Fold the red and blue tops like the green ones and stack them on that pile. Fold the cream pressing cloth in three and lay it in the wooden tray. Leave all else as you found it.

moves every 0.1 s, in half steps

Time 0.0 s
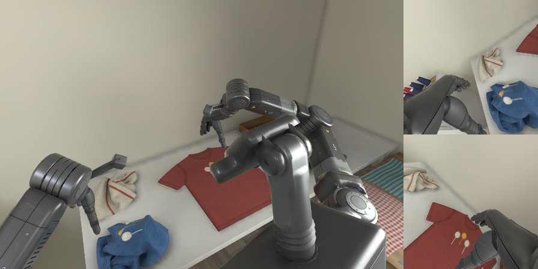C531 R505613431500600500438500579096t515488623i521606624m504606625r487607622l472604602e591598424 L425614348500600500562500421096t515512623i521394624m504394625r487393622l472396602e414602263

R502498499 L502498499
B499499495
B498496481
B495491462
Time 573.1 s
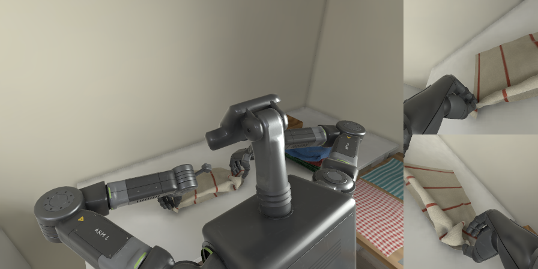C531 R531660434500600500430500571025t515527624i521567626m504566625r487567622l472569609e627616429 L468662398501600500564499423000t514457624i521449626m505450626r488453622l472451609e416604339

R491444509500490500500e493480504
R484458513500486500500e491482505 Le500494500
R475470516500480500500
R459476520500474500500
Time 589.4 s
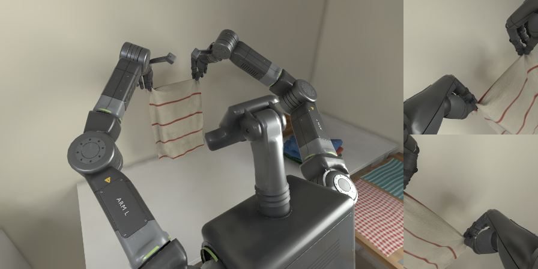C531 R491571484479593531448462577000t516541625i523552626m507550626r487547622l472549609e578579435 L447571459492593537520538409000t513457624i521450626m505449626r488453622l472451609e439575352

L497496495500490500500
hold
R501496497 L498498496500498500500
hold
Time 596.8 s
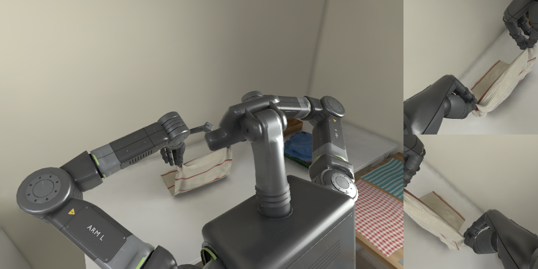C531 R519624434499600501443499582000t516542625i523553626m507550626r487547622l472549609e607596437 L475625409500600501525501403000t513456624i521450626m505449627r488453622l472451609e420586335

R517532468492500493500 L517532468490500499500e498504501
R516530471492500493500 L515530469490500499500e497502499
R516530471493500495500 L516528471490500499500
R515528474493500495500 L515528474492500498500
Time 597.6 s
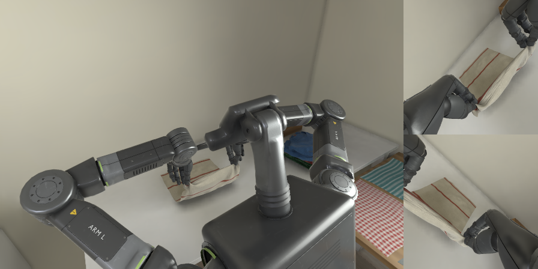C531 R525636423506599491444511582000t516542624i523553627m507551626r487547622l472549609e608599437 L481637399503599489525489404000t513456624i521450626m505449627r488453622l472451609e419588336

R511520478495500496500 L509520479495500498500
R506512485 L506512485
L502504492497500499500
hold
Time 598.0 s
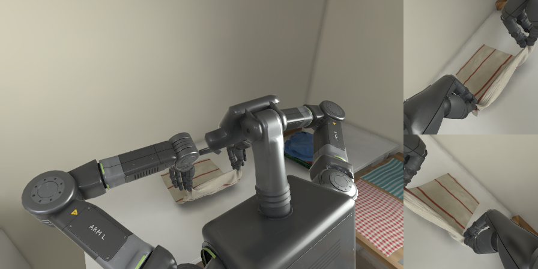C531 R526639421508599489444514582000t516542624i523553627m507551626r487547622l472549609e608600438 L482640396503599487525486404000t513456624i521450626m505449627r488453622l472451609e419589337

L499498498
hold
R501502497 L499502498500502500500
R500510496498502501500 L499508498500504500500
R499516494 L498514496500506500500
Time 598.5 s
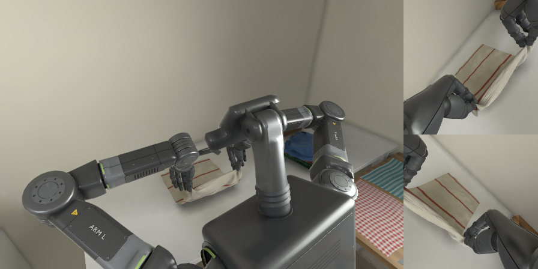C531 R526640420508599488444514582000t516542624i523553627m507551626r487547622l472549609e608601438 L482640396503599486524486404000t513456624i521450626m505449627r488453622l472451609e419590337

R499516494499502498500 L499516498500508500500
R497516495499502498500 L501516497498508501500
R498516496499504498500 L501514497497508499500
R499514498e501502502 L501514497500508500500
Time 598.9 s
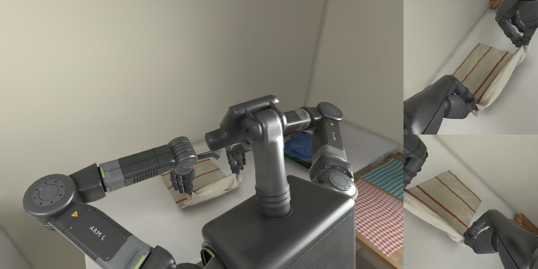C531 R526644420509599487446516583000t516542624i523553627m507551626r487547622l472549609e607602438 L482644396503599485519485403000t513456624i521450626m505449627r488453622l472451609e418592337

R499510498501502502500e502500499 L499512498503506501500
R498508501505502504500 L496510502505504502500
R496508505507500505500 L494508506507502501500
R493508513510500506500 L490508515510500501500
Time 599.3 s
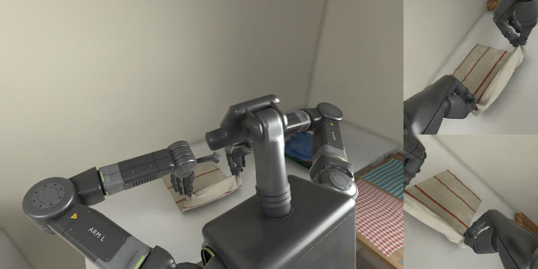C531 R525646420506599489447512584000t516542624i523553627m507551626r487547622l472549609e607603438 L482646397502599488516488402000t513456624i521450626m505449627r488453622l472451609e417594336

R489508517510500506500 L486506521512500501500
R486508521510500506500 L484506525513500502500
R486506524510500506500 L482508526513500502500e495510496
R486506524511500508500 L483508527513500502500e496510497
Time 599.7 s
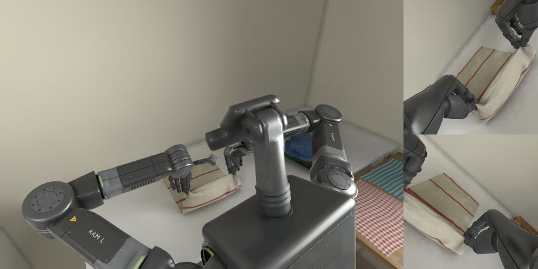C531 R523648424503600495446506584000t516542624i523553627m507551626r487547622l472549609e607604439 L479648401501600494516494401000t513456624i521450626m505449627r488453622l472451609e416596336

R487510526514500508500 L485510526514500501500e493514495
R487512523514500508500 L486512524515500503500
R488514520514500508500 L485514522515500503500
R488512520514500508500 L485512522517500502500
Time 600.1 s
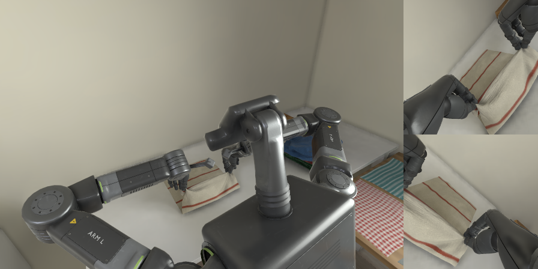C531 R520650430498600503446496584000t516542625i523553626m507550626r487547622l472549609e608607439 L476650407499600504516504401000t513456624i521450626m505449627r488453622l472451609e415599335

R488514520514500508500 L485514519517500502500
R488516520514500508500 L487516518517500502500
R489516517512500509500 L487516518515500503500
R491516516511500508500 L487516518515500503500
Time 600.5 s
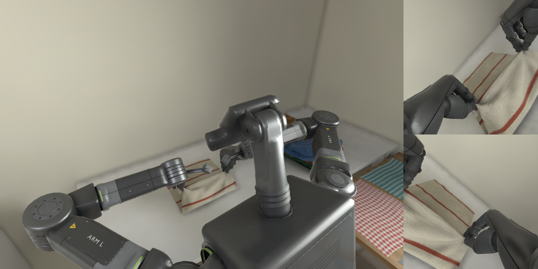C531 R517654435491599513447485583000t516542625i523553626m507550626r487547622l472549609e608611439 L473654412498599515516516402000t513456624i521450626m505449627r488453622l472451609e413604334

R491516516513500507500 L489518517514500501500
R491518516513500507500e498512501 L490518515514500501500
R490518515513500507500 L489518513513500502500
R492516511511500508500 L492518511513500502500
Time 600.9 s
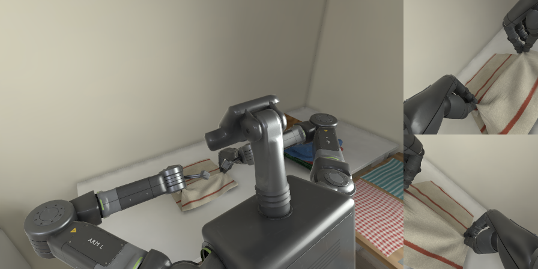C531 R516657438488597520448477582000t516542625i523553626m507550626r487547622l472549609e608613439 L471657416496597523515524404000t513456624i521450626m505449627r488453622l472451609e412609333

R495516507511500508500 L495518507513500502500
R499516503 L496516502510500501500e498518496
R501516497504500503500 L499514498e499510498
R503514494 L502512495503500501500
